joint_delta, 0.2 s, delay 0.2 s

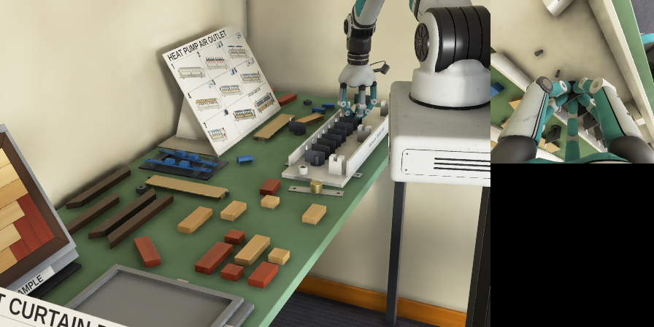R joints 74 62 69 0 49 -149, 248 -632 47, 0 1 -100, 26 96 1, 19, tips 0 -18 146, 16 -6 145, 10 14 146, -10 14 145, -15 -6 145. Torso joints 741. Base. Camera 191 1220 688, 19 -90 -40, -98 -19 -3

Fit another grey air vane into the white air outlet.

R499482508500509501535t500483501i518495501m510514501r489514501l481494501 B500500500
